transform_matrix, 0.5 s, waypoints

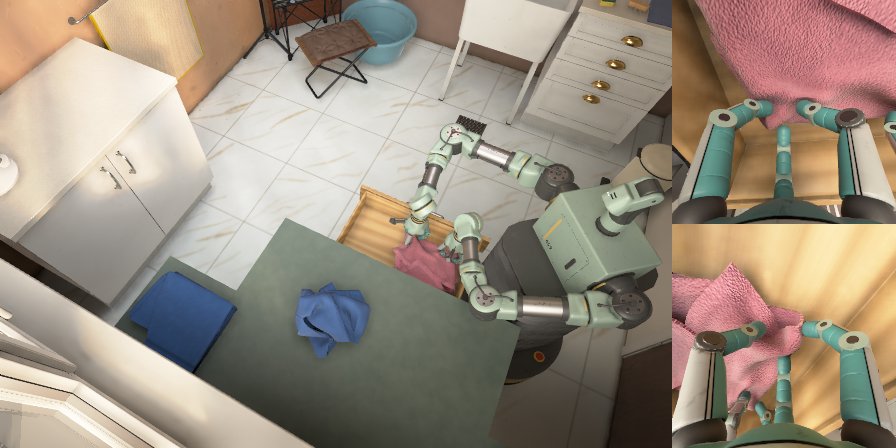R 448 -286 723, 0 0 -100, -71 -71 0, 48, tips 0 -32 147, 28 16 147, -28 16 147. L 322 -182 722, 0 0 -100, 97 -26 1, 30, tips 0 24 146, 20 -12 146, -19 -11 146. Base. Camera 906 403 2183, -10 -48 -87, -98 21 0
right matrix: 0.709 -0.706 -0.001 0.448 -0.706 -0.709 0.004 -0.286 -0.003 -0.002 -1.000 0.723; gripper: 0.048; thumb: 0.000 -0.032 0.147; index: 0.028 0.016 0.147; middle: -0.028 0.016 0.147
left matrix: 0.257 0.967 0.004 0.322 0.967 -0.257 -0.003 -0.182 -0.002 0.005 -1.000 0.722; gripper: 0.030; thumb: 0.000 0.024 0.146; index: 0.020 -0.012 0.146; middle: -0.019 -0.011 0.146
base: 0.000 0.000 0.000

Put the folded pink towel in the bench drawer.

right matrix: 0.709 -0.705 0.006 0.448 -0.705 -0.709 0.014 -0.286 -0.006 -0.015 -1.000 0.756; gripper: 0.053; thumb: 0.000 -0.034 0.147; index: 0.030 0.017 0.147; middle: -0.029 0.017 0.147
left matrix: 0.257 0.966 0.010 0.322 0.966 -0.257 0.007 -0.182 0.009 0.008 -1.000 0.758; gripper: 0.045; thumb: 0.000 0.032 0.146; index: 0.028 -0.016 0.146; middle: -0.027 -0.016 0.146
base: 0.000 0.000 -0.001
